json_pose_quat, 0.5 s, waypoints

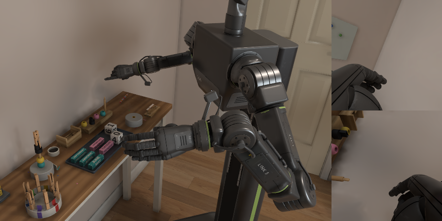R 345 -534 185, 41 -71 -58, 91 35 22, 61, tips 13 -11 103, 13 89 104, 6 37 63, -9 34 56, -18 32 50. L 451 348 451, 54 -76 -37, -84 -51 -17, 81, tips 13 10 103, 18 -89 104, 3 -89 105, -11 -90 102, -24 -88 86. Base. Camera 614 921 853, -30 -81 -49, -95 32 5
{"right": {"position": [0.345, -0.534, 0.185], "rotation": [0.426, 0.543, 0.702, -0.174], "gripper": 0.061, "thumb": [0.013, -0.011, 0.103], "index": [0.013, 0.089, 0.104], "middle": [0.006, 0.037, 0.063], "ring": [-0.009, 0.034, 0.056], "little": [-0.018, 0.032, 0.050]}, "left": {"position": [0.451, 0.348, 0.451], "rotation": [0.210, 0.697, -0.448, 0.520], "gripper": 0.081, "thumb": [0.013, 0.010, 0.103], "index": [0.018, -0.089, 0.104], "middle": [0.003, -0.089, 0.105], "ring": [-0.011, -0.090, 0.102], "little": [-0.024, -0.088, 0.086]}, "base": [0.000, 0.000, 0.000]}

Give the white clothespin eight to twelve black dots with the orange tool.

{"right": {"position": [0.335, -0.552, 0.160], "rotation": [0.361, 0.626, 0.672, -0.164], "gripper": 0.038, "thumb": [0.013, 0.004, 0.096], "index": [0.013, 0.069, 0.091], "middle": [0.006, 0.037, 0.062], "little": [-0.017, 0.032, 0.050]}}
